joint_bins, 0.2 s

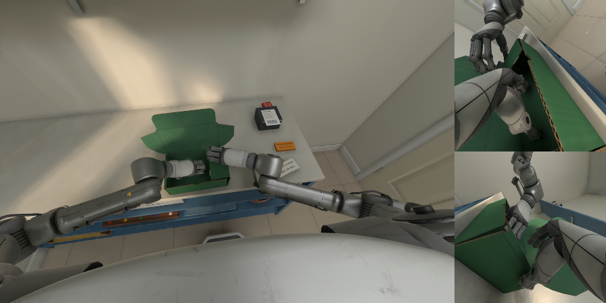R joints 12 42 -58 117 0 -7 -2, 490 -22 890, 63 44 -64, -2 84 55, 74, tips 11 1 134, 24 92 135, 6 92 135, -11 93 131. L joints 23 51 -65 125 27 -42 -11, 464 111 817, 35 -1 -94, -10 99 -5, 92, tips 10 4 133, 23 -104 135, 7 -104 135, -11 -105 131. Torso joints 792. Base. Head -8 56. Camera 121 -10 1479, 55 -8 -83, -14 -99 0

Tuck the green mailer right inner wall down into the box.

136 131 121 131 126 111 128 161 128 129 128 128 127 128 128 127 128 128 125 128 128 128 128 128 128 128 128 220 128 128 128 128 128 128 128 128 128 128 128 128 128 128 128 128 128 128
